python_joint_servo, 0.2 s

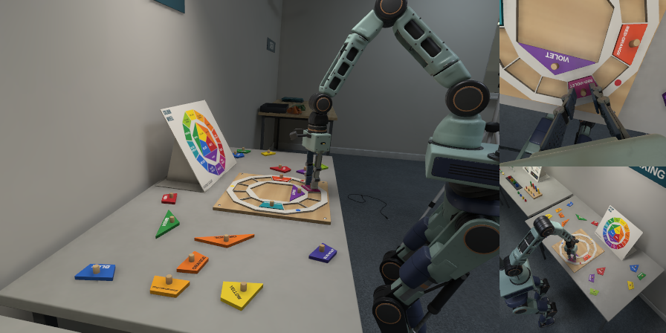R joints 1 40 16 116 -24 26 -12, 450 97 45, 0 0 -100, 71 -71 0, 32. Torso joints 375. Base. Camera 158 1180 427, 43 -85 -29, -89 -46 4
arm.servo_j([0.015, 0.701, 0.285, 2.030, -0.411, 0.461, -0.209])
arm.gripper.move(0.032)
torso.move(0.375)
base.move(0.000, 0.000, 0.000)

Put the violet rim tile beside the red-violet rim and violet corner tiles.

arm.servo_j([0.058, 0.666, 0.330, 2.033, -0.421, 0.503, -0.225])
